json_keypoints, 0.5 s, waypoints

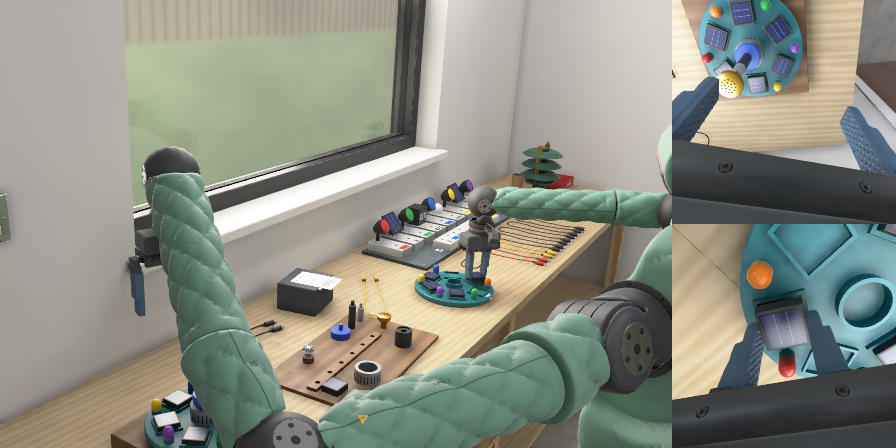R 811 -304 48, 0 0 -100, 18 98 0, 39. L 546 715 310, 0 0 -100, 0 100 0, 110. Base. Camera -465 1154 804, 76 -57 -31, -59 -81 4
{"right": {"points": [811.0, -304.4, 167.6, 806.0, -333.1, 47.5, 816.3, -275.2, 47.6]}, "left": {"points": [545.9, 714.5, 429.6, 545.7, 779.6, 309.7, 545.9, 649.6, 309.6]}, "base": [0.0, 0.0, 0.000]}

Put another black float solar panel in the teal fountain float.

{"right": {"points": [811.1, -304.1, 158.5, 806.6, -330.0, 38.5, 815.9, -277.8, 38.6]}, "left": {"points": [545.8, 714.6, 429.6, 545.6, 779.7, 309.7, 545.8, 649.7, 309.5]}}
